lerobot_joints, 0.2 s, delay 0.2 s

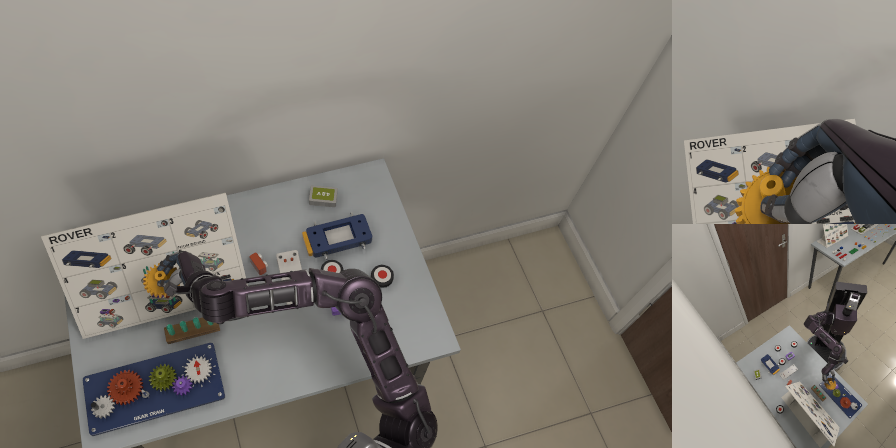R joints 137 25 -116 79 -102 70 -49, 642 -117 347, 65 37 -66, 49 -87 0, 16, tips 12 21 105, 20 51 106, 5 50 105, -8 36 47, -18 36 43. Torso joints 496. Base. Camera 32 224 1646, 26 -43 -87, -84 -55 2
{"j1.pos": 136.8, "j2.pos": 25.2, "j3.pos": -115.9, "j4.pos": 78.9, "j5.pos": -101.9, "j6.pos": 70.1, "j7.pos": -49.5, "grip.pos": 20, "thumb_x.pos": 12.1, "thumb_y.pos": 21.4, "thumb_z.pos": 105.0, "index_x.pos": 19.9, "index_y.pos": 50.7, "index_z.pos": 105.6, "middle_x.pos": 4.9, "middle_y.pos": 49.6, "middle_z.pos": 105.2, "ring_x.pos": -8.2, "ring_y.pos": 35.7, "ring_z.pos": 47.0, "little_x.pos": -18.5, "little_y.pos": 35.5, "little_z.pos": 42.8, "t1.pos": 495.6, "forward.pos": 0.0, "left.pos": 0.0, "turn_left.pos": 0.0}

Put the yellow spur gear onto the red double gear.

{"j1.pos": 134.5, "j2.pos": 15.6, "j3.pos": -111.7, "j4.pos": 77.5, "j5.pos": -101.2, "j6.pos": 70.0, "j7.pos": -46.0, "grip.pos": 1, "thumb_x.pos": 14.0, "thumb_y.pos": 31.8, "thumb_z.pos": 102.9, "index_x.pos": 19.1, "index_y.pos": 43.0, "index_z.pos": 103.5, "middle_x.pos": 4.8, "middle_y.pos": 46.6, "middle_z.pos": 104.1, "ring_x.pos": -8.3, "ring_y.pos": 35.6, "ring_z.pos": 47.1, "little_x.pos": -18.2, "little_y.pos": 35.6, "little_z.pos": 42.8, "t1.pos": 495.7, "forward.pos": -0.2, "left.pos": -0.1, "turn_left.pos": 0.0}
